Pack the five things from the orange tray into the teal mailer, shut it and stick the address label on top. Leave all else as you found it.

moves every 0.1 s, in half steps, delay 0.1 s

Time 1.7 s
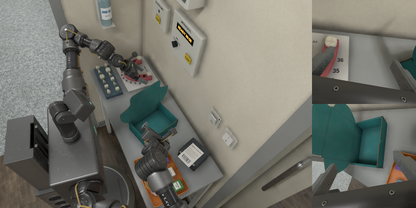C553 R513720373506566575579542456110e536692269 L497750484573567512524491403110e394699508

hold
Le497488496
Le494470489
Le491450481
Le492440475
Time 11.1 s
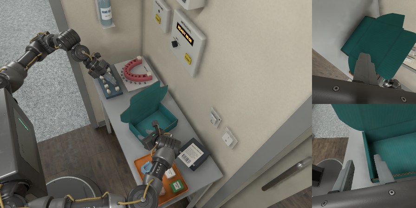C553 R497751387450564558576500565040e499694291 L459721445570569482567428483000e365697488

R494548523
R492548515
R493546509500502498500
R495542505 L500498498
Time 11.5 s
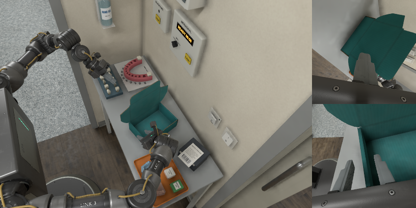C553 R496760391450564558576500565040e498699297 L459721445570569482567428483000e365697488

R497538505
R499522504
hold
R500500500
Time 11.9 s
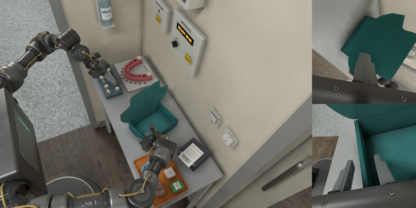C553 R495767392451564558576500565040e497703298 L459721445570569482567428483000e365697488

R500500498500500500468
hold
hold
hold
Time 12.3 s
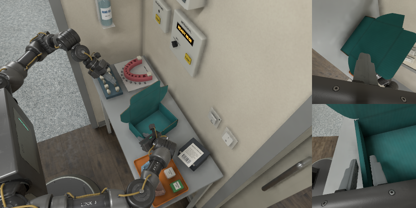C553 R495767392451564558576500565024e497703298 L459721445570569482567428483000e365697488

hold
hold
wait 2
R491500506500508500500
R481500511500518500500
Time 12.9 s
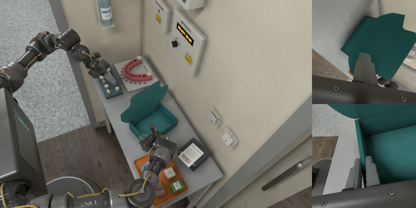C553 R495767392451565559576500564009e497703298 L459721445570569482567428483000e365697488

R470500515500526500500
R467500519500534500500
R465500524500538500500
R466500528500538500500
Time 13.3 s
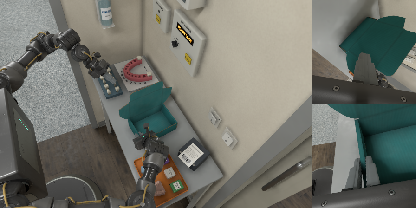C553 R490767396464565567588500548009e497709291 L459721445570569482567428483000e365697488

R470500529500538500497
R470500531502538500506
R475500532502538500500
R477500532502538500500
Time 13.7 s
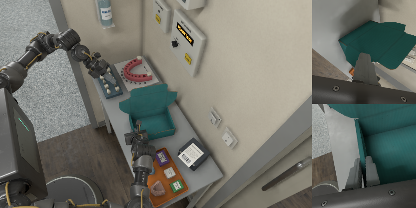C553 R484767401483565574597500523009e495717288 L459721445570569482567428483000e365697488

R479500534500538500500
R483500535500538500500
R486500537500538500500
R490500536502538500500
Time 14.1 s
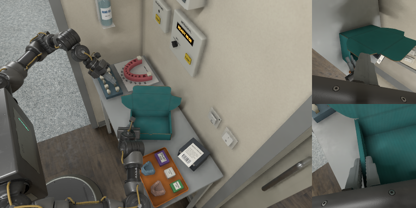C553 R480767408503565576600500496009e492722293 L459721445570569482567428483000e365697488

R491500536502538500500
R495500535500538500500
R497500535500538500500
R501500534500538498500
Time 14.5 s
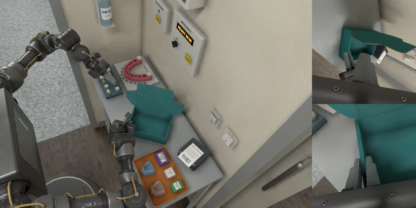C553 R478767415523565573595500470009e488725303 L459721445570569482567428483000e365697488

R504498536500538498500
R508500535500538498500
R509500533500538500500
R511500533500538500500
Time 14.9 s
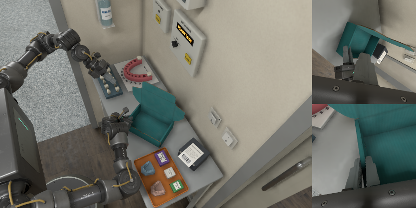C553 R479767422542564564584500446009e482728316 L459721445570569482567428483000e365697488

R515498532500538500500
R517498532500538498500
R519500529500538498500
R518498525500536500500
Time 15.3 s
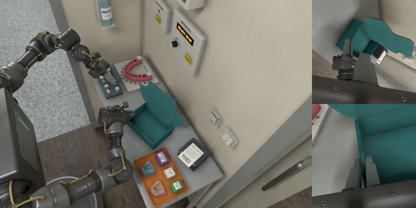C553 R483767429557565551567500426009e473730330 L459721445570569482567428483000e365697488

R517498520502528500500
R512498514502520498527
R507498507500512498500
R502500502500504500500
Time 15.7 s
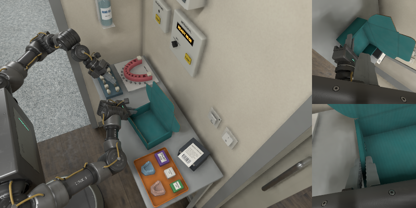C553 R486767433566564540552500415015e467728339 L459721445570569482567428483000e365697488

hold
hold
hold
hold
